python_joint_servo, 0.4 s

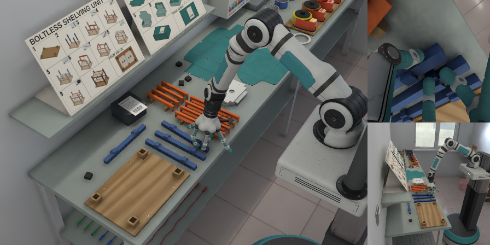R joints 7 58 103 36 24 -126, 554 3 31, 2 24 -97, 9 97 24, 31, tips 0 -24 147, 111 -36 131, 14 19 147, -14 19 147, -111 -36 131. Torso joints 874. Base. Camera -102 1121 1417, 40 -59 -70, -82 -57 1
arm.servo_j([0.119, 1.013, 1.790, 0.634, 0.423, -2.193])
arm.gripper.move(0.031)
arm.move_thumb(0.000, -0.024, 0.147)
arm.move_index(0.111, -0.036, 0.131)
arm.move_middle(0.014, 0.019, 0.147)
arm.move_ring(-0.014, 0.019, 0.147)
arm.move_little(-0.111, -0.036, 0.131)
torso.move(0.874)
base.move(0.000, 0.000, 0.000)

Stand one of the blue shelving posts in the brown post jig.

arm.servo_j([0.119, 1.041, 1.780, 0.673, 0.399, -2.235])
arm.move_index(0.113, -0.037, 0.128)
arm.move_ring(-0.014, 0.020, 0.147)
arm.move_little(-0.114, -0.037, 0.128)
